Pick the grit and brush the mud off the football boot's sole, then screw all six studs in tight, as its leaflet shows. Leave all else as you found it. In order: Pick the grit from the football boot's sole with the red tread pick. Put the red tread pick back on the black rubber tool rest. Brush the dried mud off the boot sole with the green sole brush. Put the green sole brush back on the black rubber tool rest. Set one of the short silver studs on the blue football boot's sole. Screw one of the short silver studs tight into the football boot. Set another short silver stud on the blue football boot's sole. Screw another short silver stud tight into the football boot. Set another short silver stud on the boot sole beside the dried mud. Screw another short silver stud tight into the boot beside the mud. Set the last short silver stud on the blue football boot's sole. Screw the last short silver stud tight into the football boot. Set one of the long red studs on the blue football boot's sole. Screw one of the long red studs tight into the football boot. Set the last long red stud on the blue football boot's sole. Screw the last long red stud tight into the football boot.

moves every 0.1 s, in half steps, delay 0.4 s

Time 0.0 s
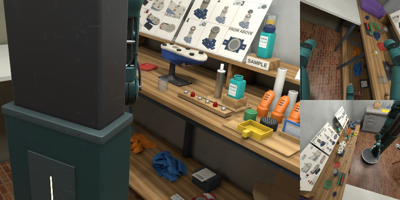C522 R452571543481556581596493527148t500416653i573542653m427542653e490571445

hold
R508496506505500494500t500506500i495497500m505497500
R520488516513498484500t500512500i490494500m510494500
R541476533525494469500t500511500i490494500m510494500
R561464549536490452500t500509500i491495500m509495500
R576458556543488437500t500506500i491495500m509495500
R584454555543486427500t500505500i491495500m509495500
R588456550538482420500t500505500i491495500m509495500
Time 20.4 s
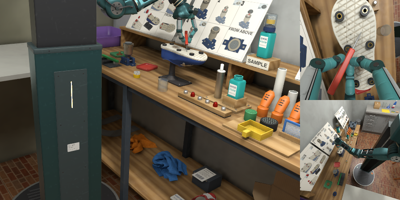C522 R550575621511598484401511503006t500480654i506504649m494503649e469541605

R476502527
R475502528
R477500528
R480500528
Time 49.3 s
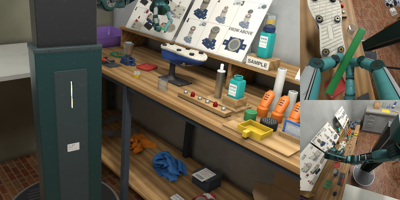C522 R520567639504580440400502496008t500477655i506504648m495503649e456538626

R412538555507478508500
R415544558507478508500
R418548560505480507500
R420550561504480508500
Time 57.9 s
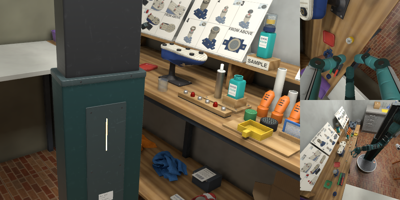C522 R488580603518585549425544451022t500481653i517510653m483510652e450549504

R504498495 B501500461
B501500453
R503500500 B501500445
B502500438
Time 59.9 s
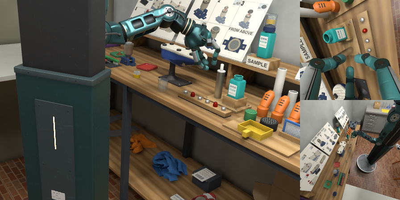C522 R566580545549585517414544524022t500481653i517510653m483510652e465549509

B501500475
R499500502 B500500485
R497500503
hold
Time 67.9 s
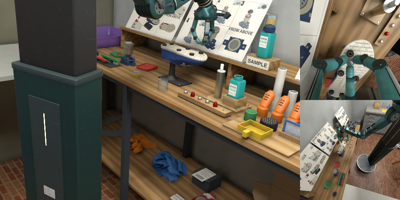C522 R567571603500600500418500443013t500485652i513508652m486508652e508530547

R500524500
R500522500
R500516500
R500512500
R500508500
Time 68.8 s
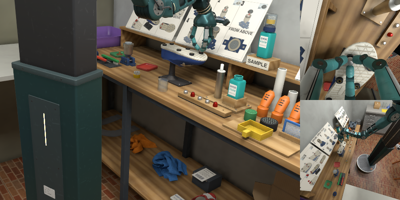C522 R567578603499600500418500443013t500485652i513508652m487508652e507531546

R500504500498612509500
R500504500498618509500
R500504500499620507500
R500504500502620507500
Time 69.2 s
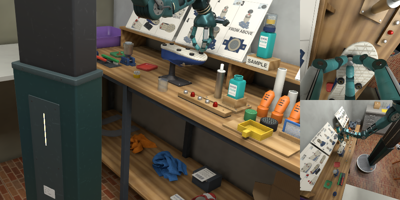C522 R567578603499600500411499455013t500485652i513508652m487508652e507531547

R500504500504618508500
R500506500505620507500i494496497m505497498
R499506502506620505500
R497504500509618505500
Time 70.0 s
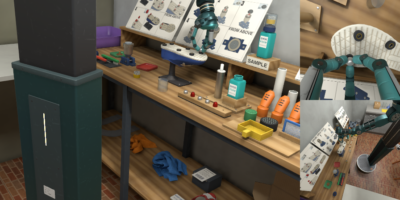C522 R567578602496599513464486592013t500485652i513508652m487507652e519509563

R499506504502618501500
R502506504500620503500
R502504504502620504500
R503504503501620506500
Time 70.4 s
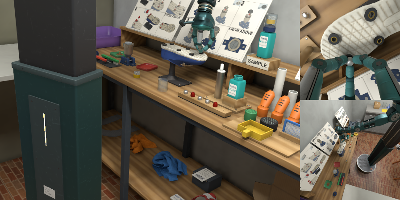C522 R567578602510598517545480587013t500485652i513508652m487507652e524504563

R503504503502618507500
R505504504502618507500
R504504501503620505500
R504504501505620504500
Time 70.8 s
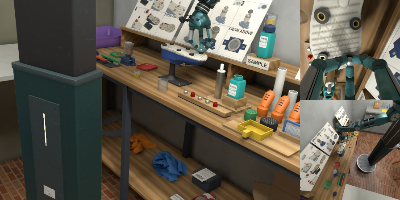C522 R566578603519598504595481524013t500485652i513507652m487508652e526504561

R504504501506620502500
R503504500504618501500i495496497
R504504498504618501500
R503504500503618500500i495496497
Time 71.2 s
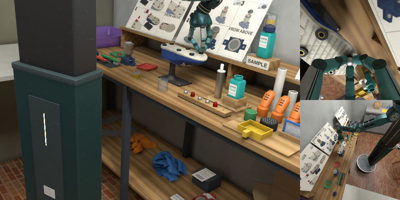C522 R567578603512599491582485444013t500485652i513507652m487508652e524511556

R501504498501620498500i495496497
R501504498503612497500i495496497
R501504498503572497500i495496497
R500504500501528498500i495496497
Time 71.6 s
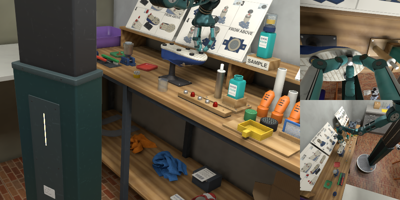C522 R567578603501599488512488402013t500485652i513507652m487508652e518522550

Ri495496497
Ri495495497
Rt500504498i496497498m504497498
Rt500501499i499499499m501499499
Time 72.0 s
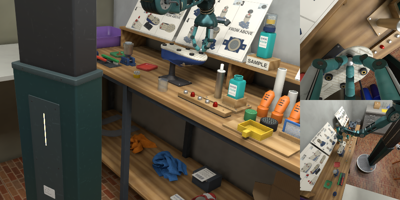C522 R567579603494599492443489419013t500485652i513507652m487508652e513527549

R500504500500498500500t500499500i501500500m499500500
R500504500500496500500t500499500i501501500m499501500
R500504500497490500500t500498500i502501500m498501500
R499504502496454502500t500497500i502501500m498501500
R499500502493414502500t500494500i504502500m496502500
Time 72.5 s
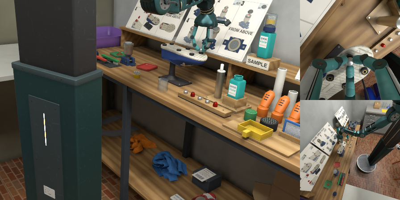C522 R567579603494599492443490419015t500484652i514508652m486508652e513527548

R499498502496390502500
R500500500499384502500t500497500
R500500500500382500500
R498498499500382500500
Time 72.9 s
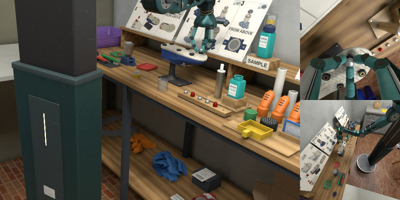C522 R567579603496599487471486405021t500481652i516509652m484510652e515524549

R498498499498382499500
R498500499498382499500
R500500500498384499500
R498500499498384496500
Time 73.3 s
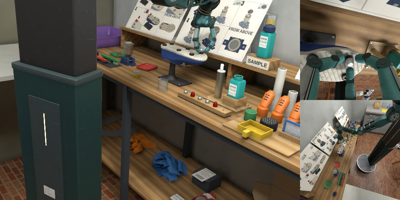C522 R567579603507599487542485411027t500478652i518511652m481511652e520520551

R498498499499382494500
R497500497500382497500
R500498497500384497500
R501500498500384497500
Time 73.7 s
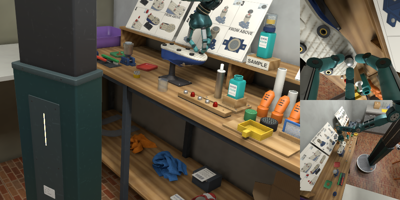C522 R567579603516599496595483472027t500478652i518511652m481511652e525510557

R500500500498382499500
R500498500499382502500
R500498500496384502500
R500500500494384501500
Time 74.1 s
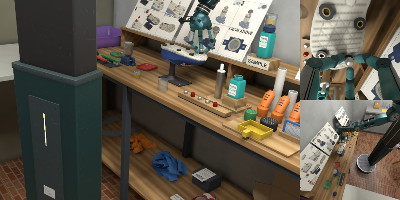C522 R567579603517598511583480553027t500478652i518511652m481511652e526504561

R502500501496382499500
R502500501496382499500
R500500503497382497500
R500500503498384496500
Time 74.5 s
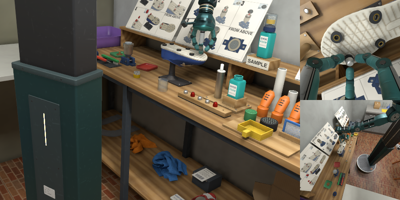C522 R567579603503598518516482597027t500478652i518511652m481511652e524504563

R500502500498384496500
R500500500498382496500
R499500502500382497500
R500500500500384500500
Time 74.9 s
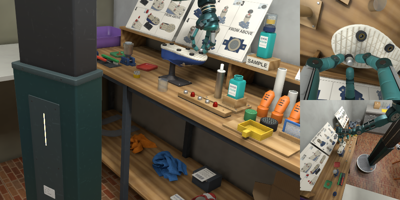C522 R567579603490599512437484576027t500478652i518511652m481511652e518512561

R500502500500384500500
R502500501501390498500
R500500500501430498500
R503498500501472498500
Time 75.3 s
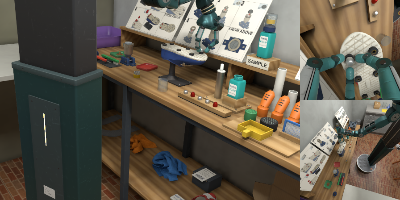C522 R567579603486599499401485492027t500478652i518511652m481511652e513523554

hold
hold
hold
hold
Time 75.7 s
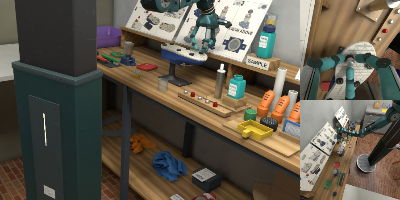C522 R567579603489599492418486444027t500478652i518511652m481511652e513525551

R498500499
R497500497
hold
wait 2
Rt500505500i496498500m504498500
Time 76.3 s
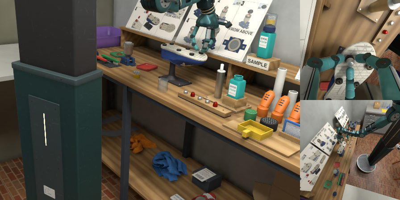C522 R567579603489599492418487444027t500478652i518511652m481511652e513525551

Rt500510500i492495500m508495500
Rt500503499i497498499m504498499
Rt500501500i500500501m501500500
Rt500503499i498499499m502499499
Rt500508498i492495497m508495497
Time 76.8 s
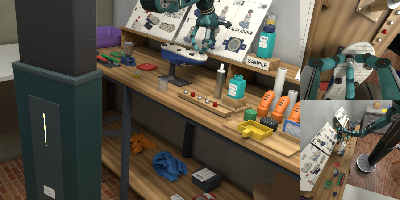C522 R567579603489599492418487444022t500481652i517510652m483510652e512526551

Rt500511496i488493494m512493494
hold
R500500500500526500500
R498500499499570502500t500510495i489494494m511493494
R500500497499604502500
R500500497500616500500i488493493m512493493
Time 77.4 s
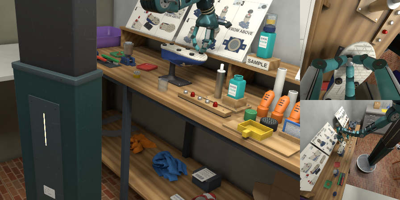C522 R567579603489599492418487444013t500485652i513508652m487507652e512525551

R498500499500618500500t500511495
R498500499499618502500
R498500499500618503500
R497500497500618503500
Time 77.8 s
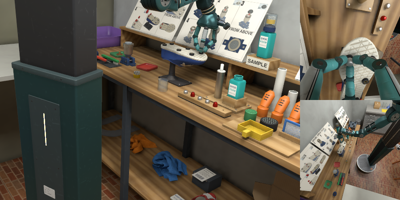C522 R567579603486599499401486493013t500485652i513507652m487507652e513523554

R497500497502618501500
R496500499503616503500
R496500499504618501500
R496500499504618501500
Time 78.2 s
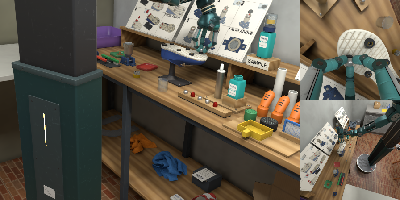C522 R567579603488599510423485562013t500485652i513507652m487507652e516516559

R497500500504618501500
R496500502504616501500
R496500502503616500500
R497500503500616500500
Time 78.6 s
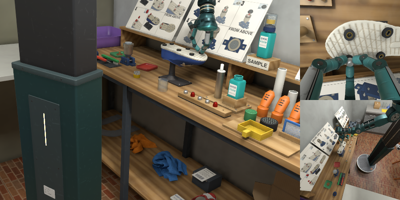C522 R567579602500598518495482598013t500485652i513507652m487507652e521507562

R499500504500618503500
R500500503501618506500
R500500503502618504500
R500500503502618504500
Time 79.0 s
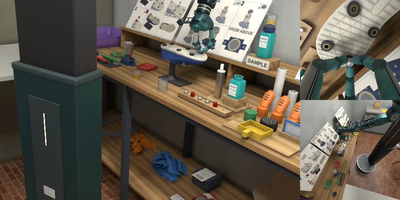C522 R566579603515598514570480568013t500485652i513507652m487507652e524504562

R502498501502616504500
R503500500503618503500
R503500500503618500500
R503498500503618500500
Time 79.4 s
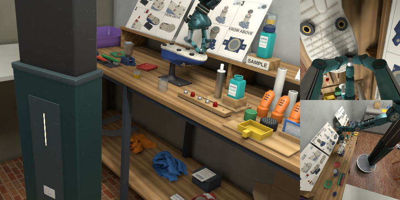C522 R566579603518598498598482492013t500485652i513507652m487507652e526506559

R503500500503616500500
R503500500503618500500
R501498498501618498500
R501500498501618498500
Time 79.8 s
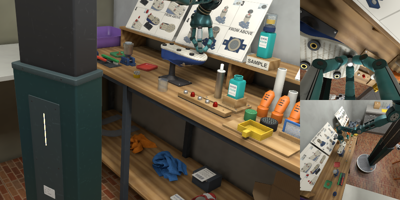C522 R567579603509599488559485421013t500485652i513507652m487507652e522516553

R501500498501592498500
R501498498501546498500
R500498500500512500500
hold
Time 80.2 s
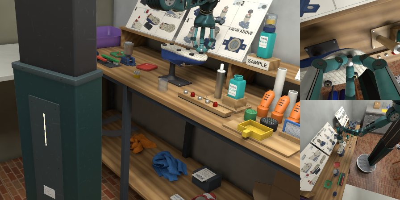C522 R567579603497599486480486403013t500485652i513507652m487507652e516524550

hold
hold
Rt500508496i491495496m510494495
R500498500500498500500t500503499i497498499m503498499
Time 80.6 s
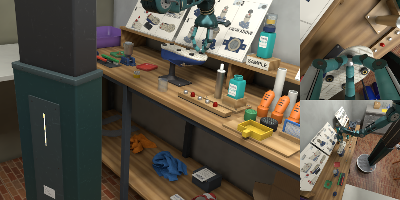C522 R567579603492599490442487420013t500485652i513507652m487507652e513526549

R500498500500496500500t500499500i501500500m499500500
R500500500500490500500t500499500m499501500
R497500500497454500500t500498499i501501499m499501499
R497502500497414500500t500498499i502501499m498501499
R497502500499390502500t500495500i504503500m496502500
